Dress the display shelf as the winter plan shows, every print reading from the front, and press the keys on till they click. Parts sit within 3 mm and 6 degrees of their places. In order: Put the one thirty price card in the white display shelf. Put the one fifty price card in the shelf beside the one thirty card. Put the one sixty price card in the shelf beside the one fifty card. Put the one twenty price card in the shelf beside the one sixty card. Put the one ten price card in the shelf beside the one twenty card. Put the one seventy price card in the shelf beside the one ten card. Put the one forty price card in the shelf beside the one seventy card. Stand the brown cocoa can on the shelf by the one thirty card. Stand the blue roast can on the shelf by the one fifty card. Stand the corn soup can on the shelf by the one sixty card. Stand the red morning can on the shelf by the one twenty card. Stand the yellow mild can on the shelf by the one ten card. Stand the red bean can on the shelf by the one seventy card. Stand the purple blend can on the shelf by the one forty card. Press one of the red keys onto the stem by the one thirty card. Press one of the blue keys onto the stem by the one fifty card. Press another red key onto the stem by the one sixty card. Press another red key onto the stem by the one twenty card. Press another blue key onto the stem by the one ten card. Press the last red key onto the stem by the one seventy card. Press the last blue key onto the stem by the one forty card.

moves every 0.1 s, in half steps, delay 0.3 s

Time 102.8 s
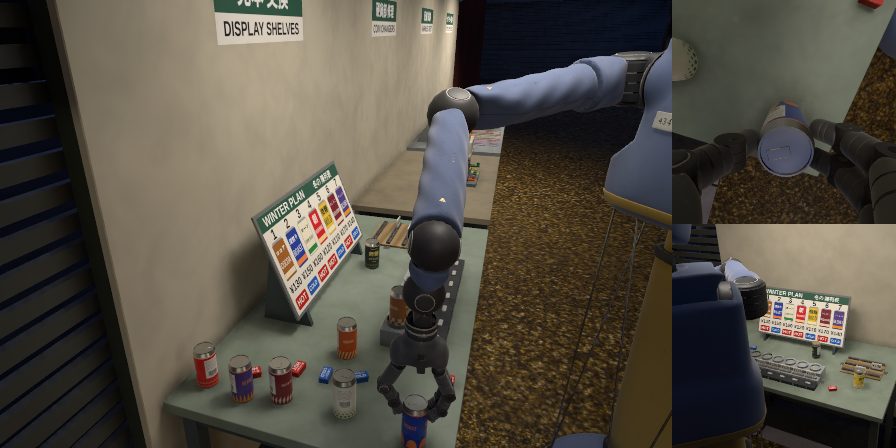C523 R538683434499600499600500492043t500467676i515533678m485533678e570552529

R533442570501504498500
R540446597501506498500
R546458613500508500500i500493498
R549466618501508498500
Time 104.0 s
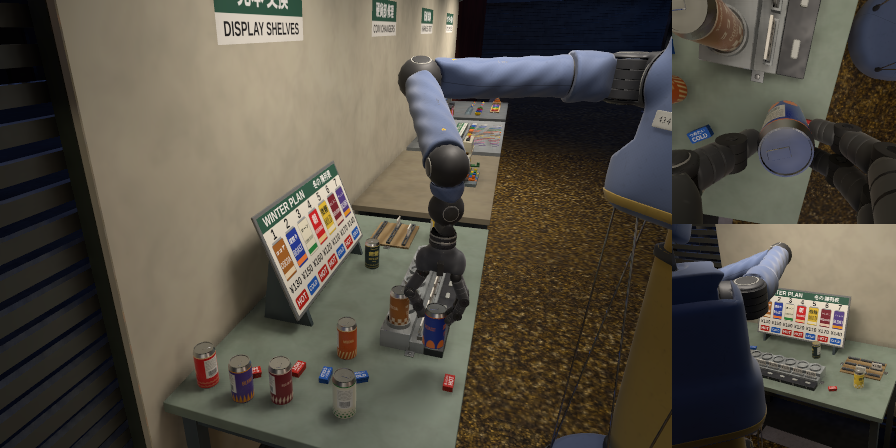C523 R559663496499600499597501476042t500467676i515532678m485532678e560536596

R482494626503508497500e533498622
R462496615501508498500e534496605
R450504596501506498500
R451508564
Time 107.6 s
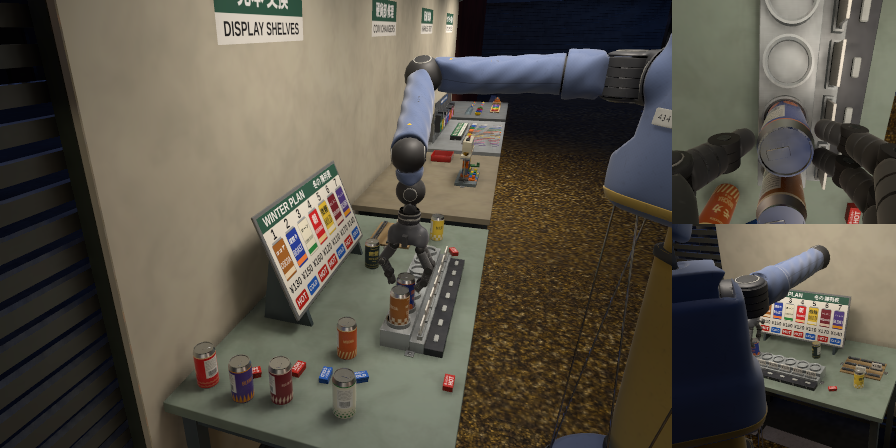C523 R547670541500600500594500465055t500461676i515538678m485539678e570538636

R464458428502454501500
R455478404501436498500
R452490402501426498500
R454494409502424501500e476482401
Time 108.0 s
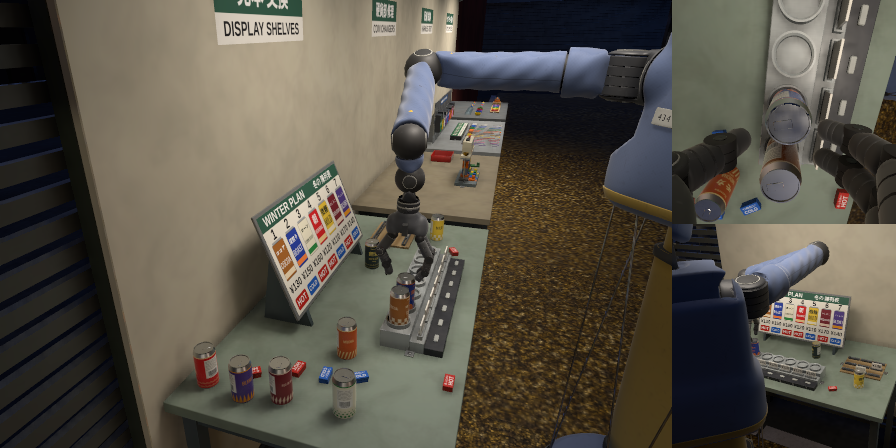C523 R543658534499600500598501480063t500456676i515542678m485542678e567531628

R459498415500424503500e481484405
R464498419499422502500e486486409
R464498422499420502500
R465502423499422502500
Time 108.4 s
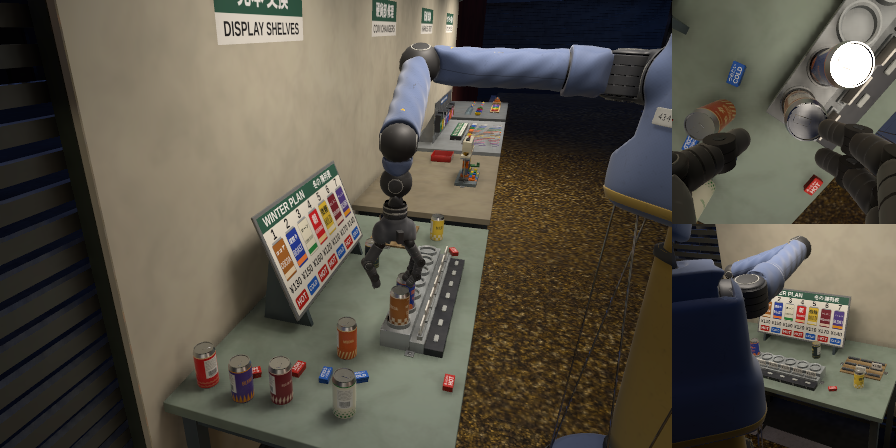C523 R533658513500600500594500535064t500456676i515542678m485542678e562528605

R462502421500422500500
R462506421500422500500
R462506421499422502500
R462506421499422502500e508494389
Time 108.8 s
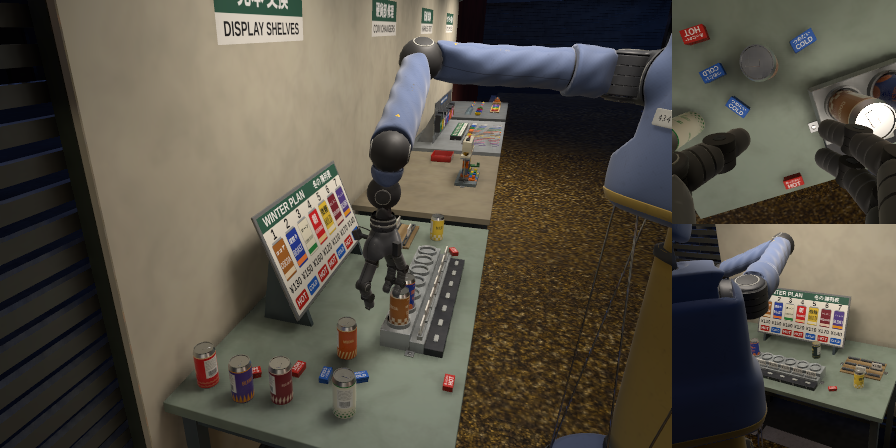C523 R524658496501600500556500583064t500456676i515542678m485542678e560524584

R461510417500422503500
R459514412500424503500
R457522411499428502500e520550383
R459530415499436502500e521582395
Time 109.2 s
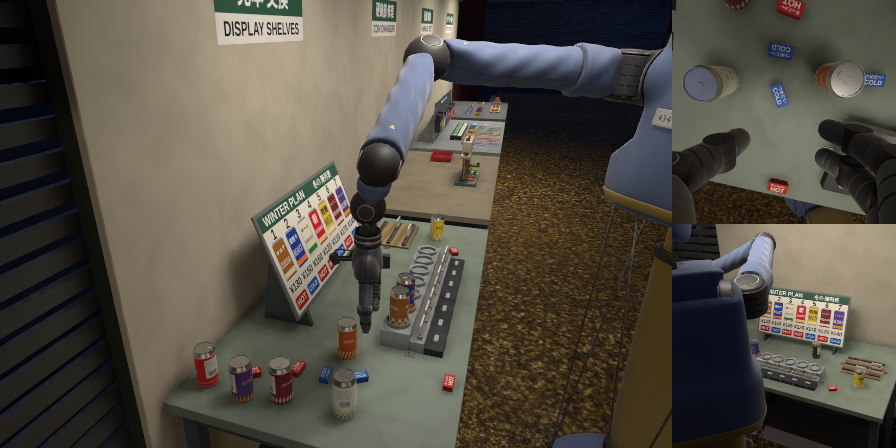C523 R514660478502600500499500600064t500456676i515542678m485542678e562522560

R471538438499452502500e523574412
R483538462499468502500e520554430
R493528481499484504500
R502520494500492503500
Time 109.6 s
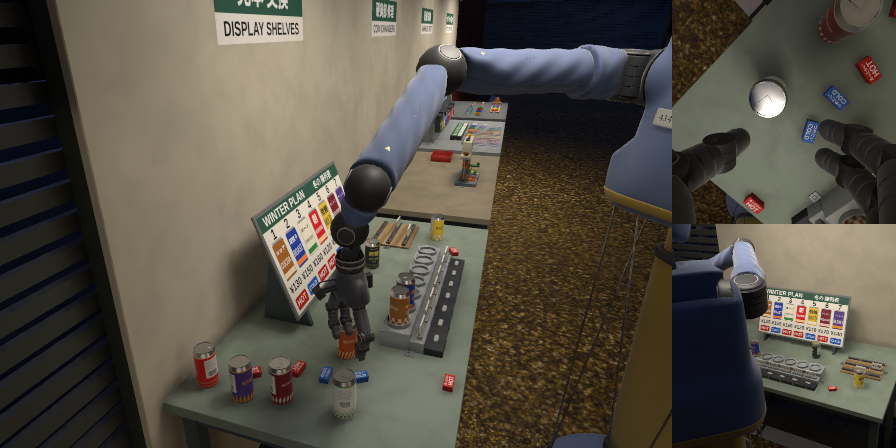C523 R505667459502600500450501586064t500456676i515542678m485542678e567534537

R504508501
hold
hold
hold
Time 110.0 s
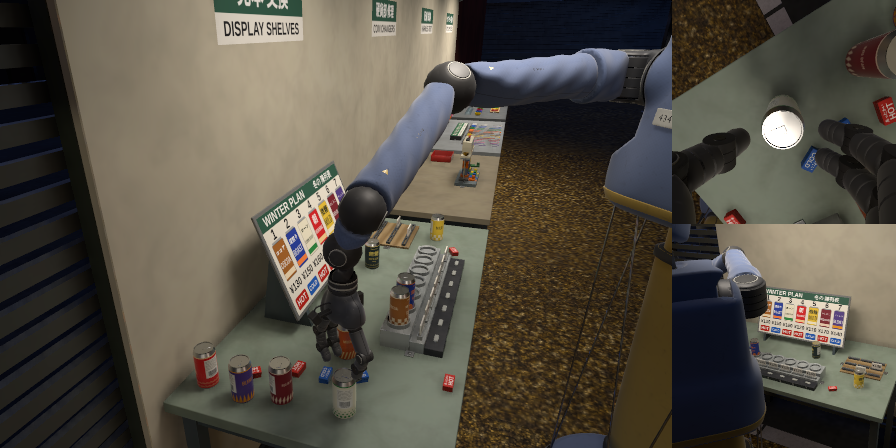C523 R503673455501600500439500579064t500456676i515542678m485542678e568538532

hold
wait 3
R504512498
R504526495t500503500i500498500m500498500
R504534495m500497500
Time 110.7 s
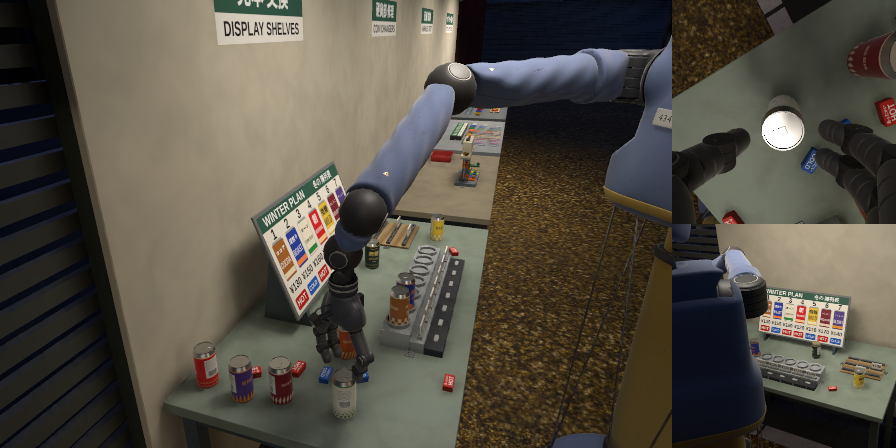C523 R503673455501600500439500579064t500456676i515542678m485542678e568538532

R501534496i500497500m500497500
R504530498t500502500i500498500
R504520501t500505499i500496499m500496499
R504508501t500507500i500493500m500495500
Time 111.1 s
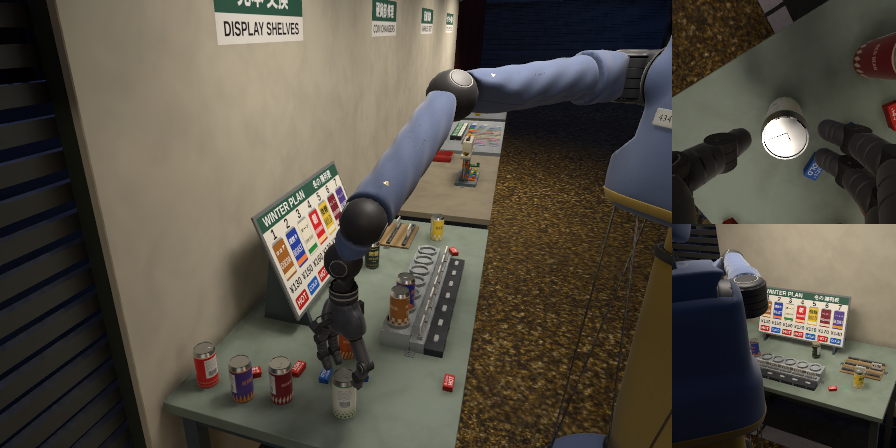C523 R503679454501600500439501579060t500458676i515541678m485541678e569544529

R504502501t500504500i500495500m500495500
R503500500t500504500i500496500m500496500
Rt500504500i500496500m500495500
Ri500496500m500495500
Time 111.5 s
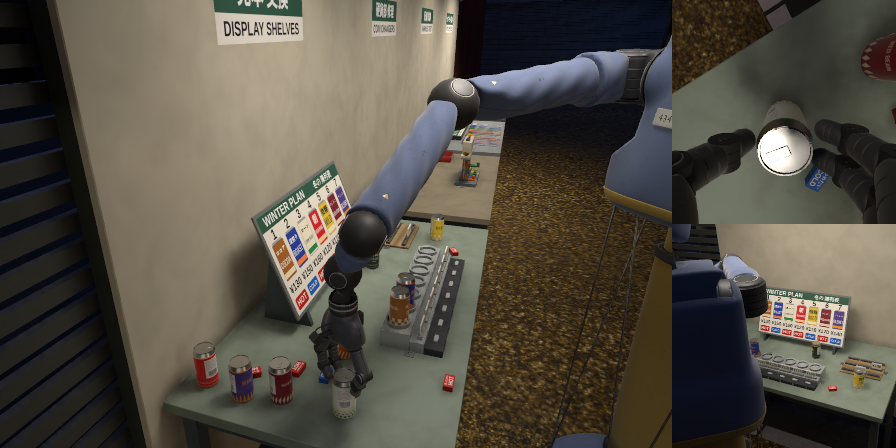C523 R503684455501600500439500579050t500464676i515536678m485536678e570546529

Rt500501500i500499500m500499500
Rt500503499i500497499m500498499
R504496501t500507498i500494499m500496499
R504492501500502500500t500509498i500493499m500494499
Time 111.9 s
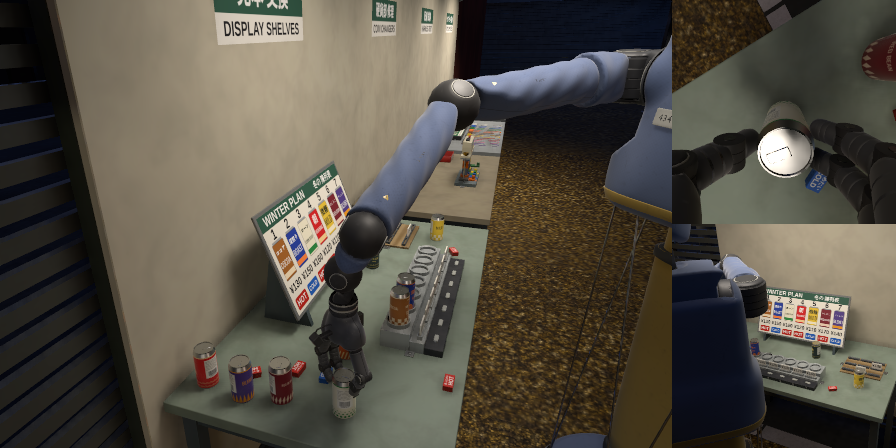C523 R503684454501600500439500579045t500466676i515534678m485532678e570547528

R503476500500504500500t500509498i500492499m500494499
R505458504500508500500t500509498i500491498m500494499
R507430522500520500500t500509498m500493498
R511408543500536500500
R514408570500548500500
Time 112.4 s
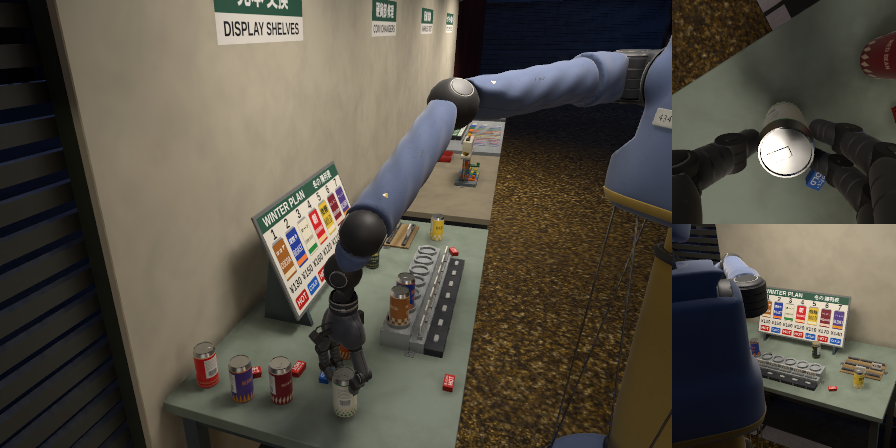C523 R503681454501600500441501581042t500467676i515533678m485531678e569543531

R519424592500554500500
R521442602498560499500
R522456603500564497500
R522468603501566498500
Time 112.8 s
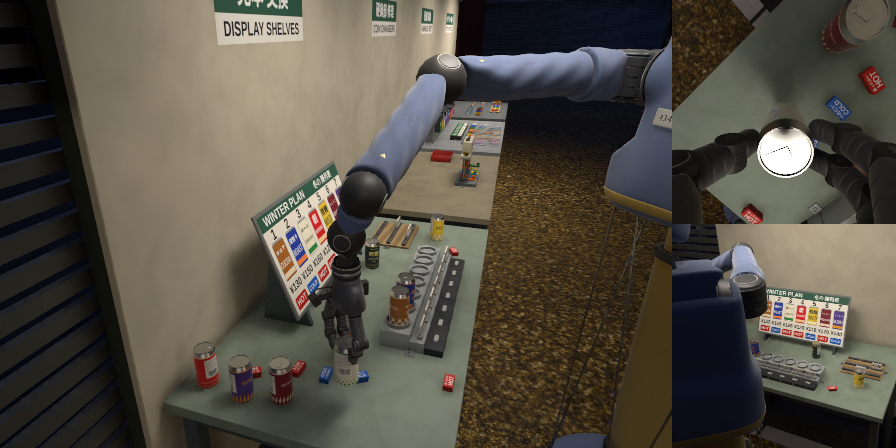C523 R505663466499600500467500594042t500467676i515532678m485530678e562530554

R524472602501568498500
R527478601500570497500
R527482601500570497500
R529486601501568498500e509502597
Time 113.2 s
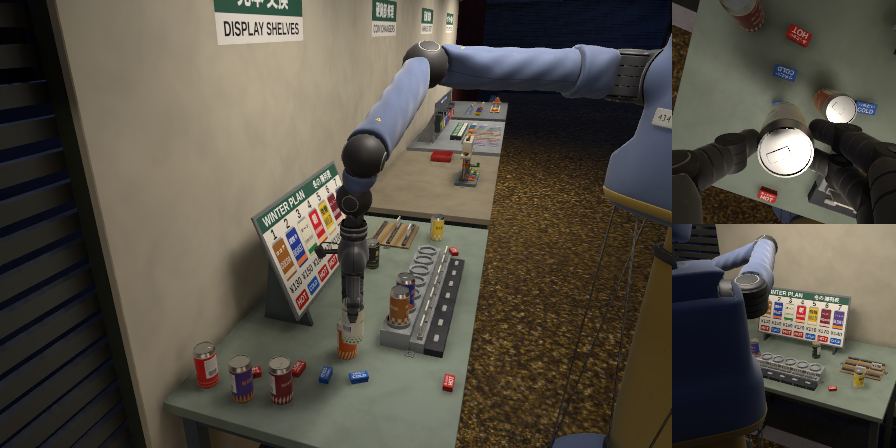C523 R509654489499600499515501599042t500467676i515532678m485530678e560527582

R530488597501568498500e512482584
R533488597501570498500e517486588
R535490595500570500500e520506593
R540496597501568498500e525518600
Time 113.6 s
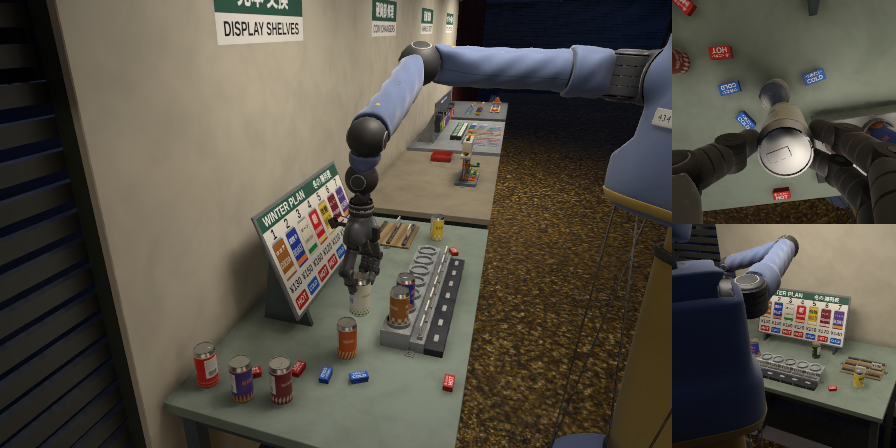C523 R515651512499600499564501577042t500467676i515532678m485530678e562526606

R545494596500568497500e529516596
R553500592500566497500e533500591
R560502590500566500500e537486586
R572506582500564500500e540498586
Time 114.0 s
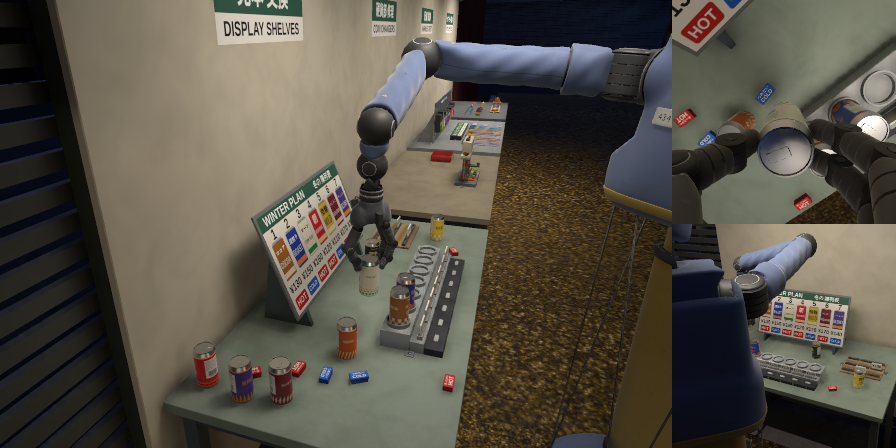C523 R522649534499600499594501534042t500467676i515532678m485530678e568527629

R584514574501560498500
R591528554501554498500
R588540533501546498500
R565546513501534498500
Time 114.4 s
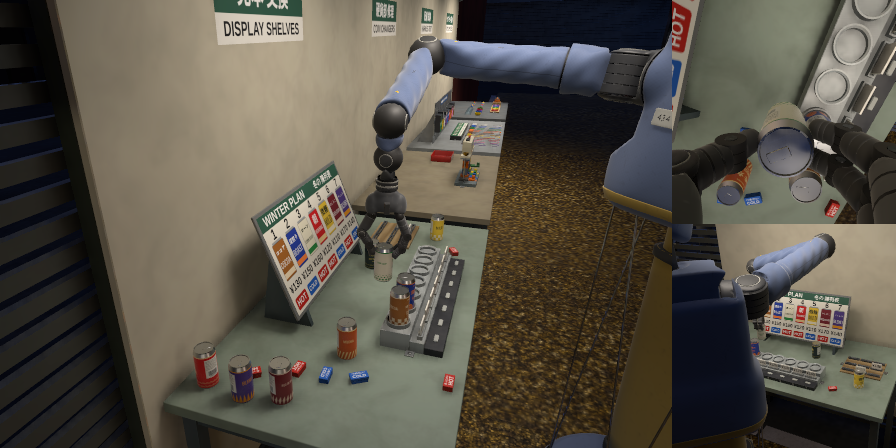C523 R537651553499600499599501484042t500467676i515532678m485530678e577526649

R538544501501522498500
R518534497498512499500e500516500
R507522498498506499500e500508500
R504508498500502500500e500508500
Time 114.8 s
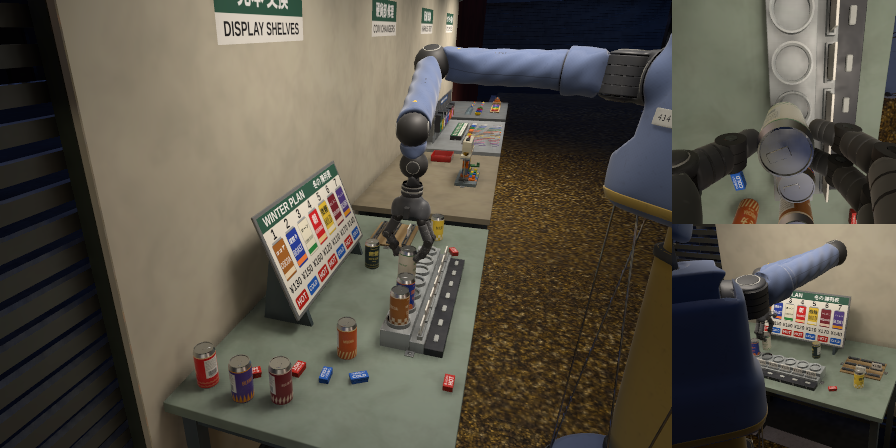C523 R553660560499600500589501454042t500467676i515532678m485530678e580534655

Rt500510498m500495499
R503496500
R503496500
hold
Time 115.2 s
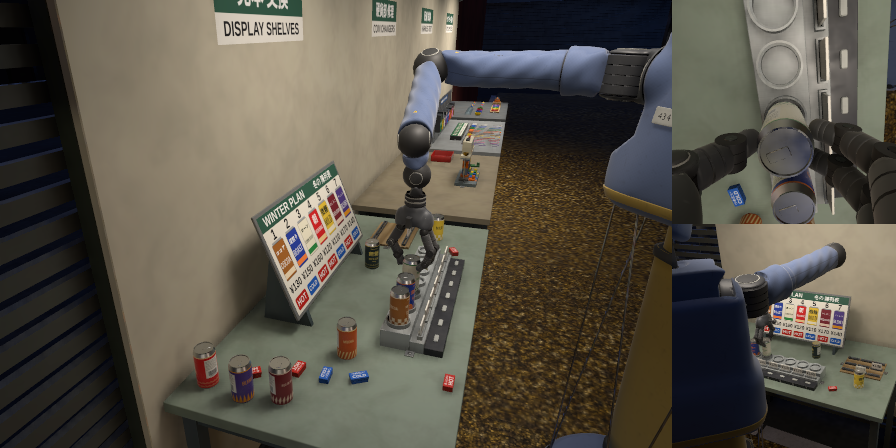C523 R554665560500600500587500450042t500467676i515532678m485530678e580535654

R503500497
R504504495
R505506497
R504508498
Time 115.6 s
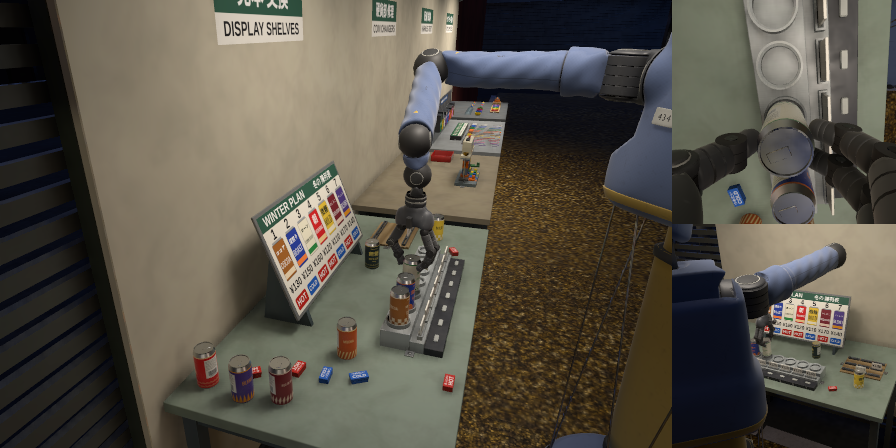C523 R554665560500600500587500450042t500467676i515533678m485531678e579535654

R503508500
R503508500
R503508500
R501508498t500509498i500492498
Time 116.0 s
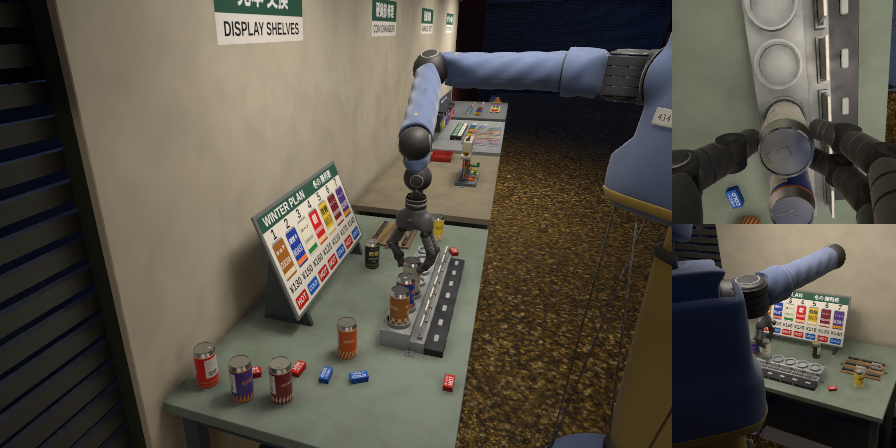C523 R554668559500600500587500450042t500467676i515533678m485531678e579536654

R501504498t500504499i500496499m500498499
Rt500499500i500501500m500501500
Rt500498500i500502500m500502500
Rt500497500i500503500m500503500
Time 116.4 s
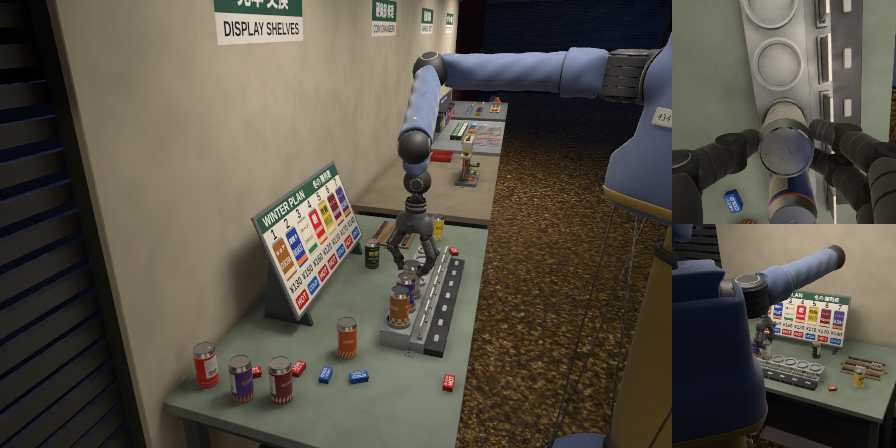C523 R554670559500600500587500450042t500467676i515533678m485531678e579537653

Rt500496500i500504500m500504500
Rt500495500i500505500m500505500
Ri500503500m500504500
Ri500501500m500503500
hold
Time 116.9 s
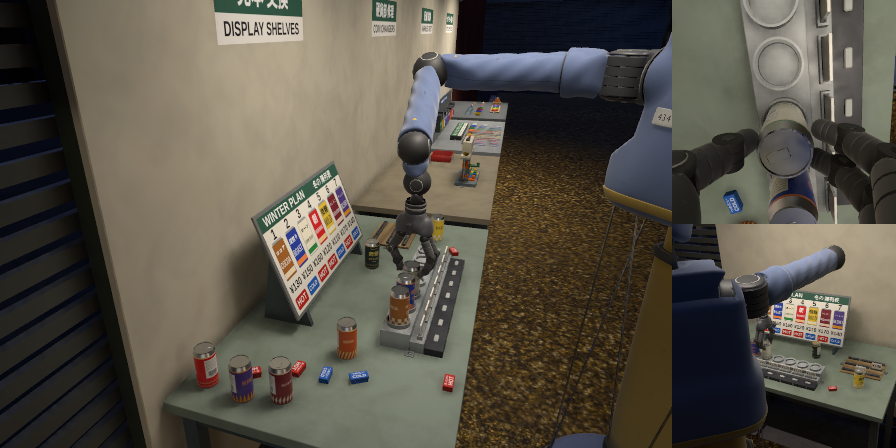C523 R554670560500600500587500450050t500463676i515537678m485535678e579537653

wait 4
R503496497
hold
hold
R503480500
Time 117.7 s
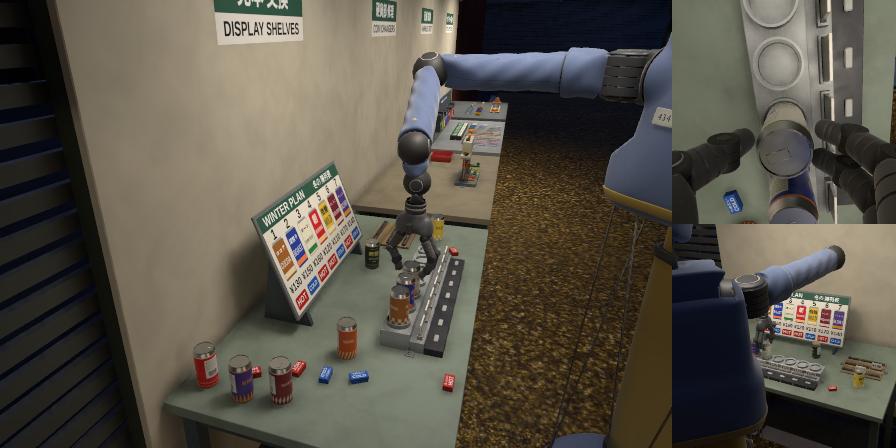C523 R554670559500600500587500450056t500460676i515539678m485538678e579537653

R503458500
R504428498
R505412497
R503424497
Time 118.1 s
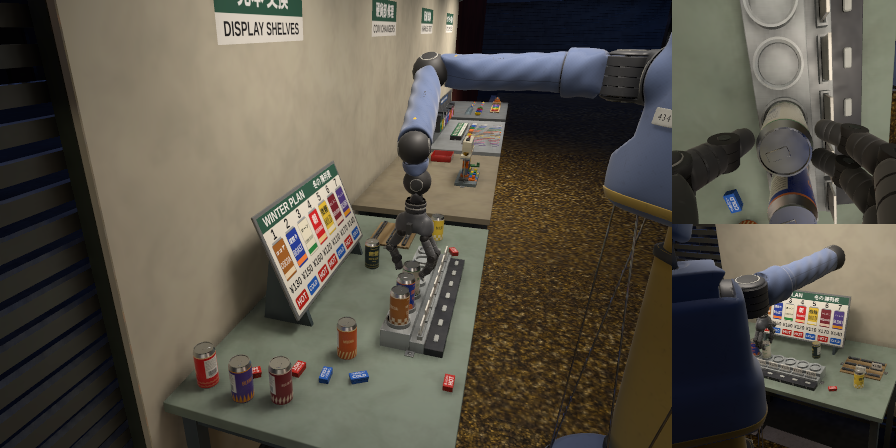C523 R554667559500600500587500450056t500460676i515539678m485538678e580536654

R503450497
R501476498
R501496498
hold
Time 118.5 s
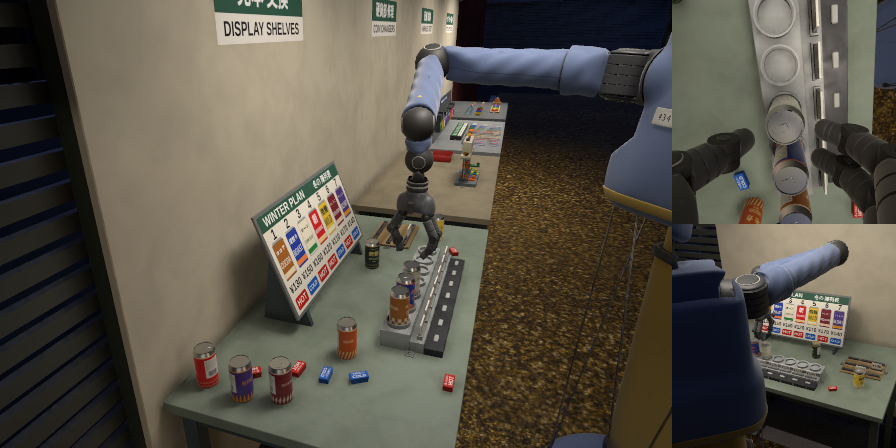C523 R554652559499600500587501450056t500460676i515539678m485538678e581529657

hold
hold
hold
B504502500
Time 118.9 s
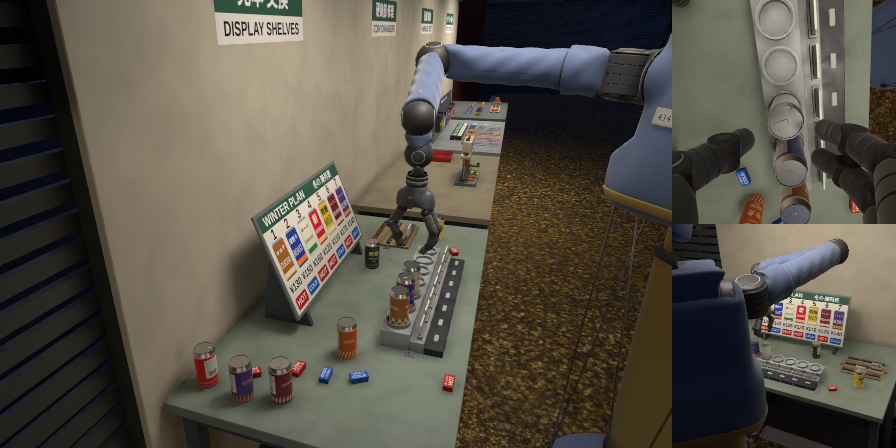C523 R554651559500600500587500450056t500460676i515539678m485538678e581529657

B510507500
B516512500
B523516500
B529519500
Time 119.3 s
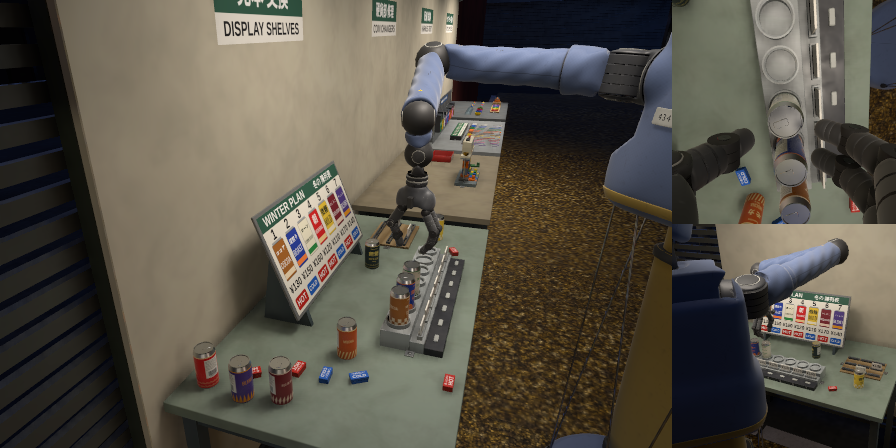C523 R553650558499600500587500450056t500460676i515539678m485538678e580529655

B534523499
B539527500
B543529500
B545531500
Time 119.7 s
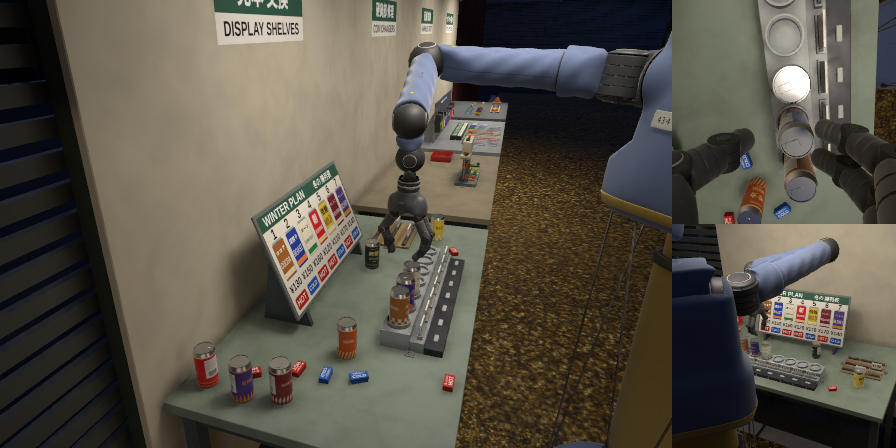C523 R544651545500600500587500450056t500460676i515539678m485538678e571529642

B547532500
B548532500
B548533500
B546532500
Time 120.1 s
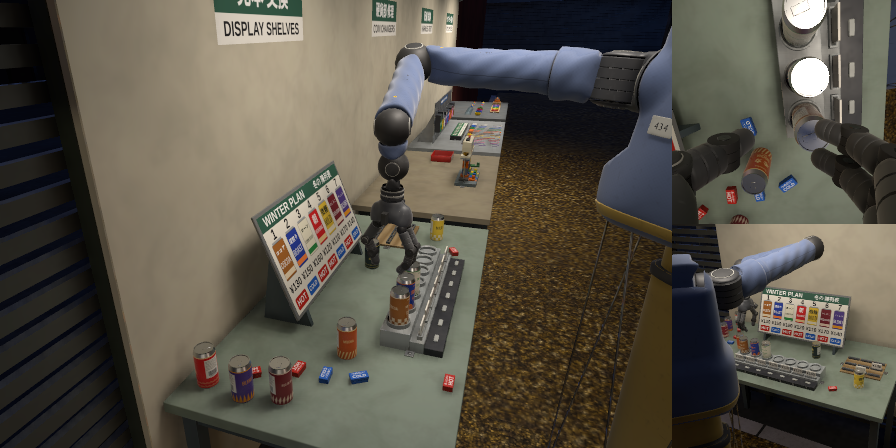C523 R530651525500600500587500450056t500460676i515539678m485538678e558529623

B543530500
B540527500
B536524500
B531521500
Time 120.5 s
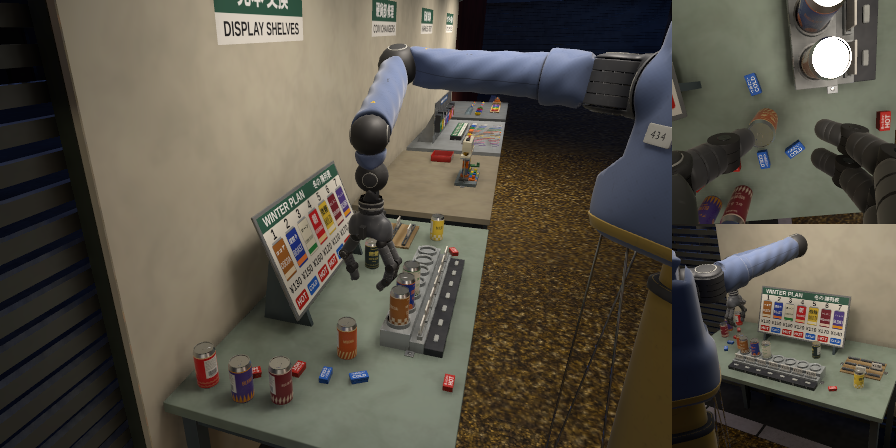C523 R516651505500600500587500450056t500460676i515539678m485538678e544529603

B525517500
B518513500
B512508500
hold
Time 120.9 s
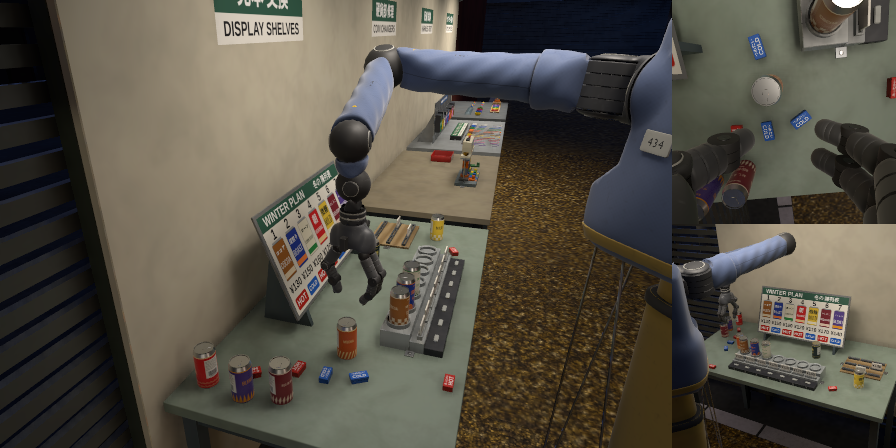C523 R506651491500600500587500450056t500460676i515539678m485538678e534529590

hold
hold
hold
hold
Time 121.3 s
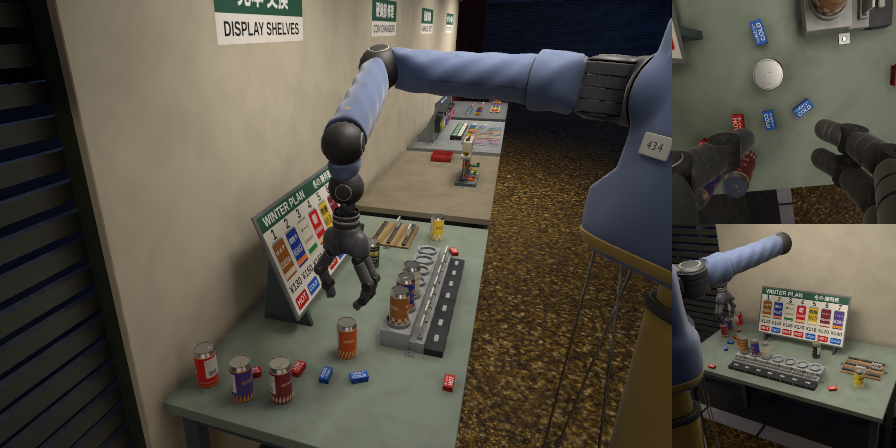C523 R504650489500600500587500450056t500460676i515539678m485538678e532529587

R484500494500506500500t500496500i500503500m500504500
R463504494500514500500i500504500
R434510494499530502500
R410514492497544503500
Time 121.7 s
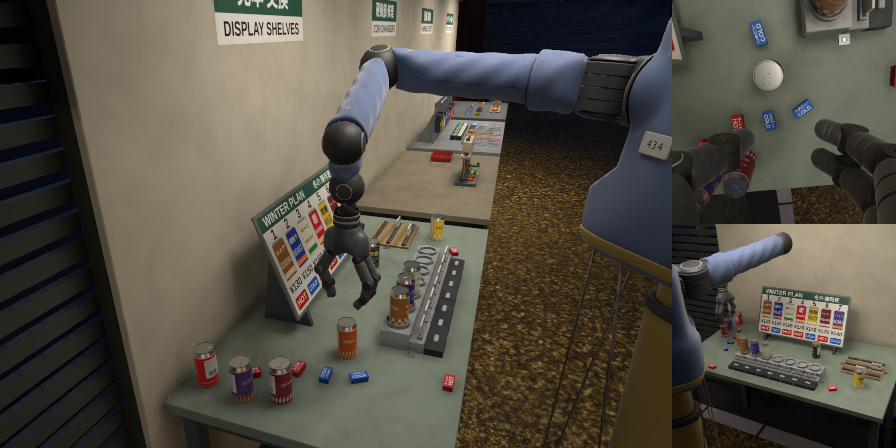C523 R503651488500600500586500449057t500460676i515539678m485539678e532530586

R400514491497556503500e480514468
R401514489499564504500e477510462
R403512488498566506500
R407512489498566506500
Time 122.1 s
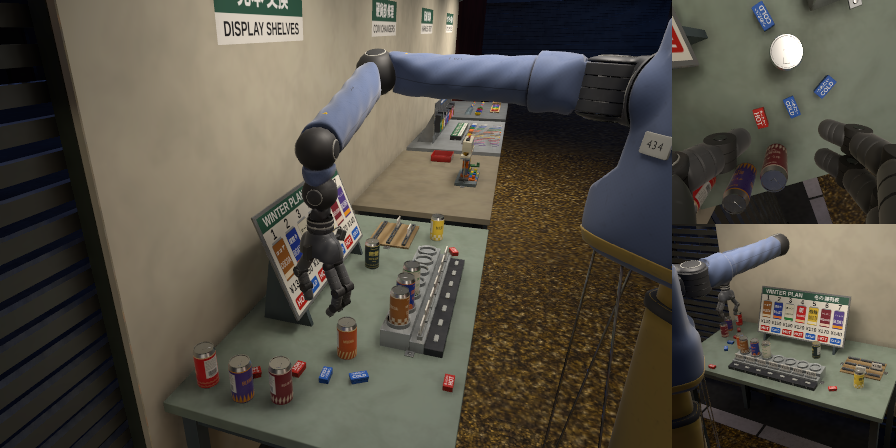C523 R484654487499600499566500424063t500457676i515542678m485542678e528532580

R411512490499568507500
R410512489499570507500
R410514489499570507500e476520442
R407514489501568508500
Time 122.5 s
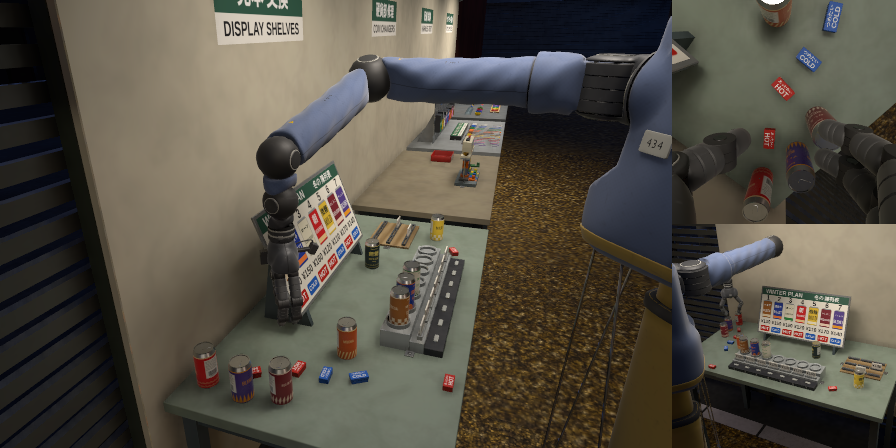C523 R462658485497600499520500402063t500456676i515542678m485542678e523536570

R404514489502566507500
R404516489502566507500
R404520489502560507500
R408524488503552505500
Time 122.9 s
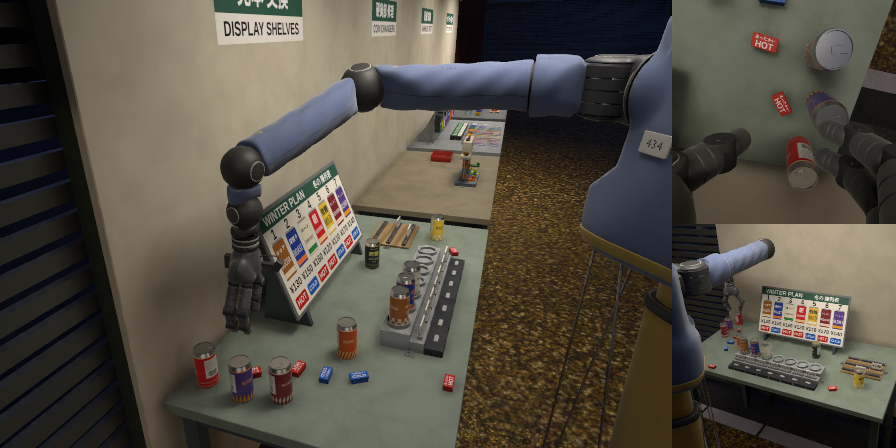C523 R441662483494600502468500405063t500456676i515542678m485542678e517541556

R430524490503536505500
R454520492502522504500
R479512497502512504500
R496508499
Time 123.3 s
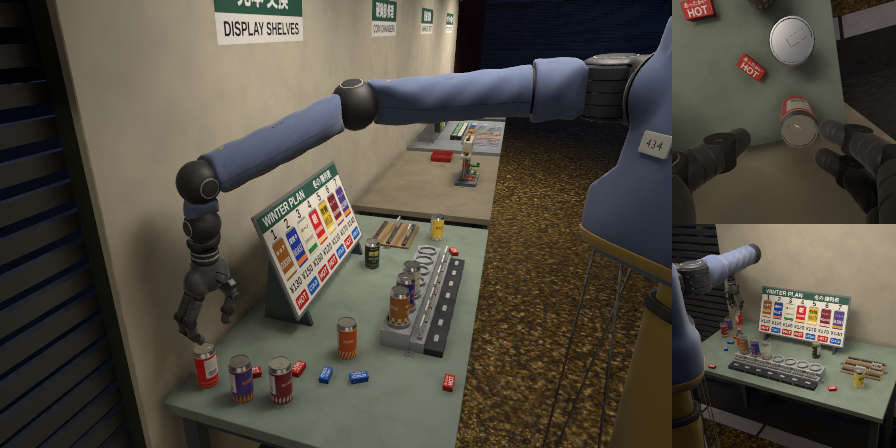C523 R421669481494600507435501424063t500456676i515542678m485542678e512549535

R503504500500500503500
hold
hold
hold
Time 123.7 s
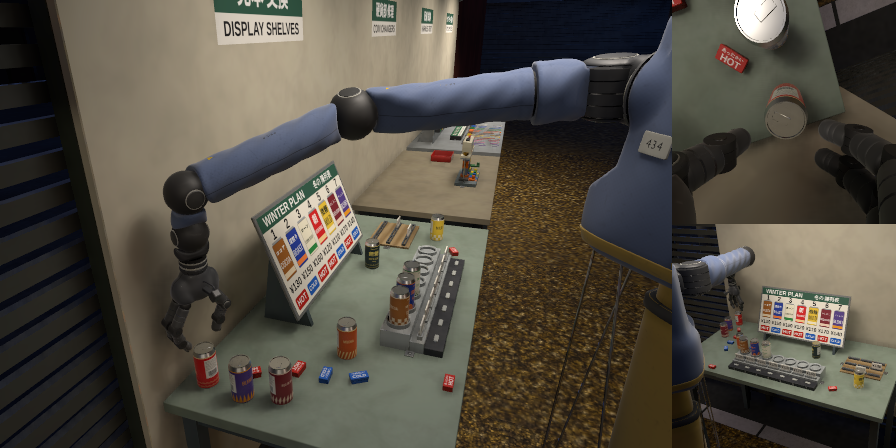C523 R418671481493600507430501428063t500456676i515542678m485542678e512551530

hold
hold
R504494498
hold
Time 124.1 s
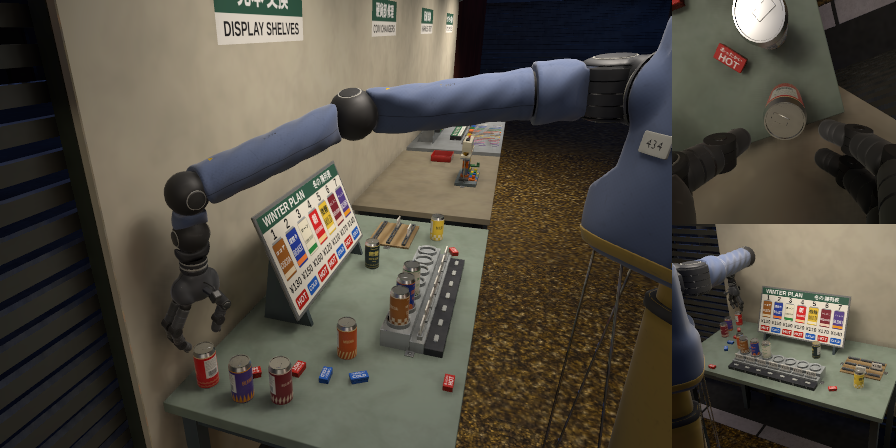C523 R418672481493599507431500428063t500456676i515542678m485542678e512551530

hold
R504496498
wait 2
R508500497
R512506495
R512514495
R510524495
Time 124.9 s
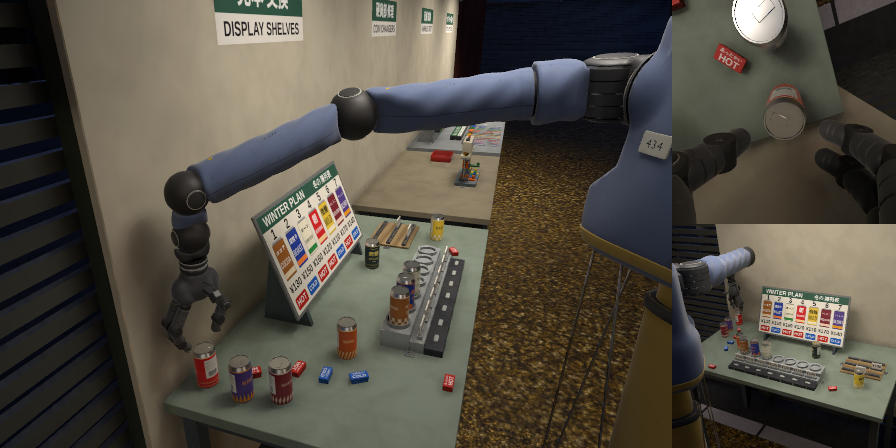C523 R418671481493599507431500428063t500456676i515542678m485542678e512551530

R508534497t500503500i500498500m500498500
R506540500i500497500m500497500
R504534498t500502500i500498500m500499500
R504520498t500505500i500496500m500496500
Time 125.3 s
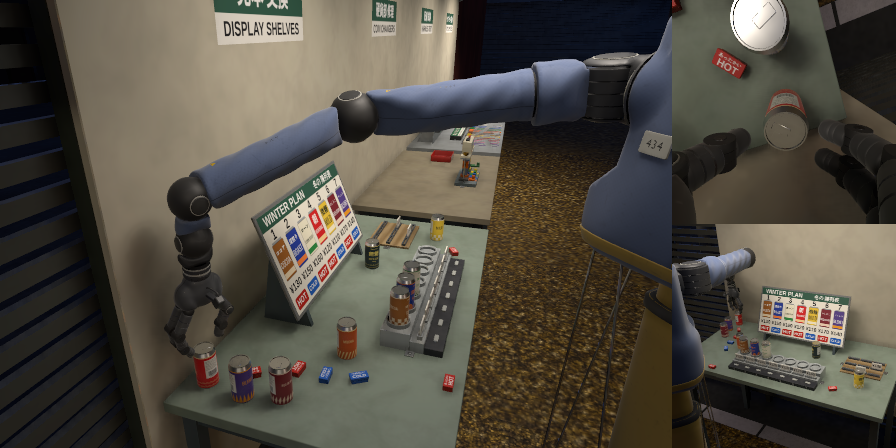C523 R420676480493599507431500428063t500457676i515542678m485542678e512555530

R504508501t500507500i500493500m500493500
R504504501t500501500i500499500m500499500
Rt500505499i500496499m500496499
Rt500505500i500495500m500496500
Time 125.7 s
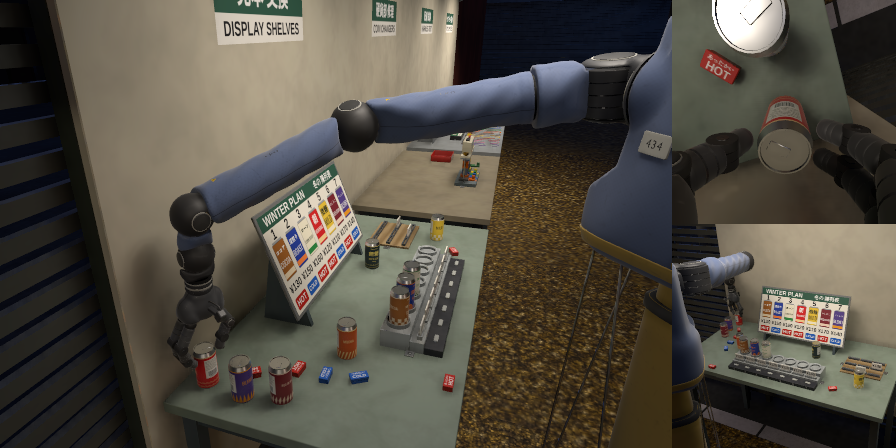C523 R420683480493599507431501428056t500461677i515539678m485539678e512558528

Rt500505500i500495500
Rt500500501i500496501m500501501
Rt500502500i500499500m500499500
R504494498t500506498i500497499m500496499
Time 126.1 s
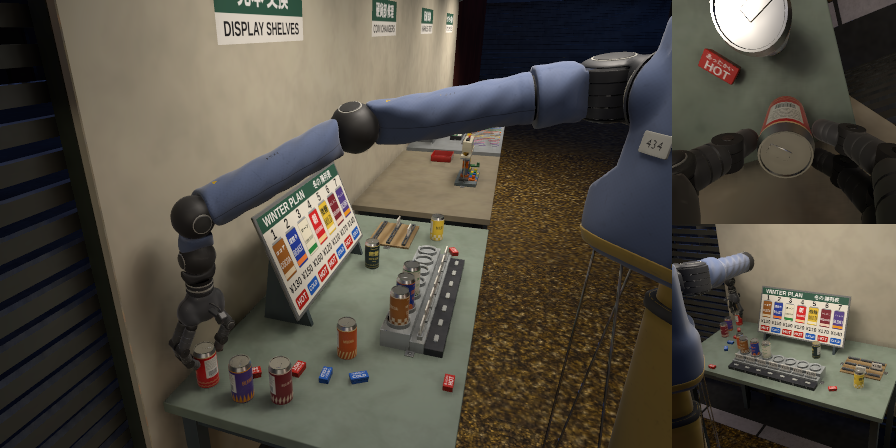C523 R420684480493599507431500428046t500466676i515534678m485535678e512559528

R504490498t500510497i500494498m500493498
R503476500500498500500t500510497i500493498
R504456501500496500500t500510498i500492499m500492499
R512420505500486500500
R521392510500476500500t500509498i500493498
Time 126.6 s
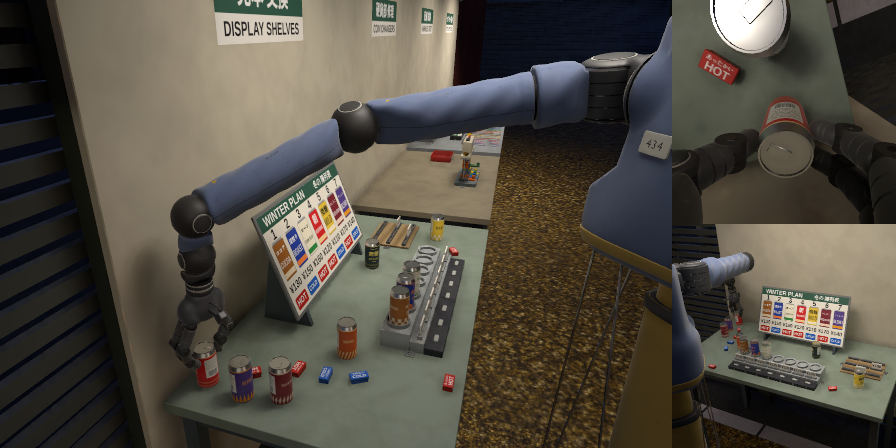C523 R420683480493599507431500428043t500467676i515533678m485534678e512557529

R536382523500468500500i500492498e507432566
R557390535500462500500e515428587
R579418552501460498500e525426603
R597450565500456497500e539446615
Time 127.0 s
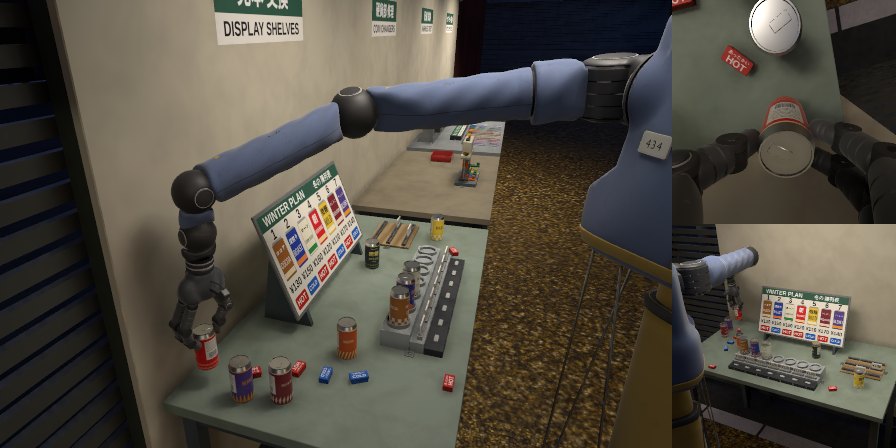C523 R422665482491599506441500419043t500468676i515533678m485534678e514545543

R608474571500452497500e549474621
R608480571500450497500e556482619
R611490573501448496500
R608488571501446496500
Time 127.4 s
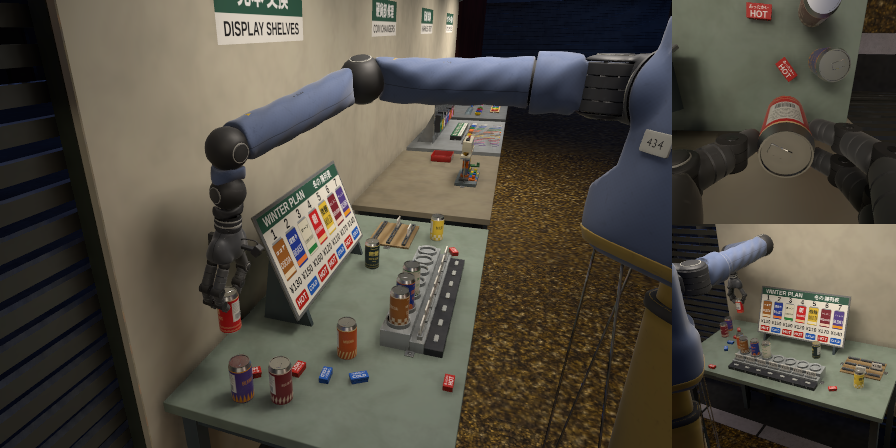C523 R440649494489599503470500405043t500468676i515533678m485534678e523531570

R609488569500444497500
R609488569500444497500e579498604
R609490572500442497500e583500597
R608490571501442498500e585508591
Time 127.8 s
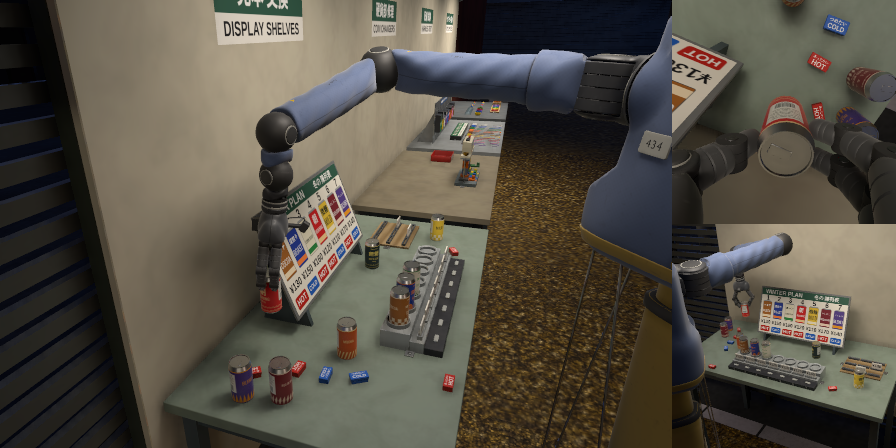C523 R463647510489599499510500401043t500468676i515533678m485534678e539530596

R605490568501444498500e589512586
R602490566500444497500e594520580
R605490568501444496500e601526578
R606488570501444498500
